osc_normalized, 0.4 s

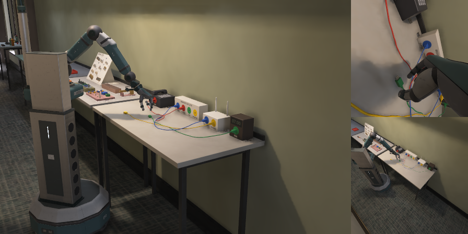R 139 -567 57, -41 -21 -89, 70 -69 -16, 23, tips 15 20 125, 15 74 125, 6 43 74. Base. Camera -1958 -1441 683, 91 29 -29, 31 -95 0

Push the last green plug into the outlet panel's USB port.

[-0.026, -0.117, -0.184, 0.002, 0.001, -0.016, 0.69, 0.003, 0.047, -0.007, 0.005, -0.033, -0.007, 0.000, 0.005, -0.002, 0.000, 0.000, 0.000]
